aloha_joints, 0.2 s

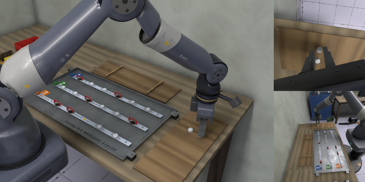R joints 38 60 66 0 54 -152, 502 -339 27, 1 0 -100, -91 -41 -1, 24. Torso joints 533. Base. Camera -195 -599 640, 67 50 -55, 60 -80 1
[0.656, 1.041, 1.154, 0.004, 0.936, -2.648, 0.21, 0.533, 0.000, 0.000, 0.000]

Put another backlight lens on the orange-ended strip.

[0.655, 1.041, 1.152, 0.003, 0.938, -2.652, 0.21, 0.533, 0.000, 0.000, 0.000]
